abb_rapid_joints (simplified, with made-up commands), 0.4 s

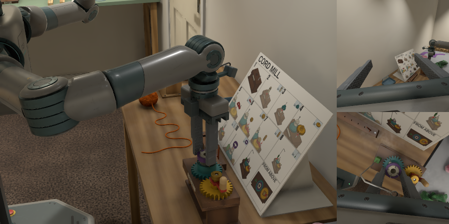R joints 114 69 -105 88 -82 96 0, 574 -554 139, 2 1 -100, 32 -95 0, 45. L joints 73 53 -16 139 -102 67 45, 499 158 469, 68 -73 -7, -72 -68 12, 128. Torso joints 570. Base. Camera 320 -1430 727, 17 87 -46, 98 -20 -2
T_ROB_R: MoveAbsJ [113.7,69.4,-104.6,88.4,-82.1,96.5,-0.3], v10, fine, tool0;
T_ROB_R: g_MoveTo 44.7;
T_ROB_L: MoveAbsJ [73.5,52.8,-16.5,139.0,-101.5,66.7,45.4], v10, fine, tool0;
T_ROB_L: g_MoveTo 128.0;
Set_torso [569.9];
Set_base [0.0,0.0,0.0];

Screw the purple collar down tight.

T_ROB_R: MoveAbsJ [111.3,68.5,-102.2,85.9,-82.4,97.9,-54.2], v30, fine, tool0;
T_ROB_R: g_MoveTo 59.7;
T_ROB_L: MoveAbsJ [73.3,52.8,-16.4,139.0,-101.6,66.6,45.3], v10, fine, tool0;
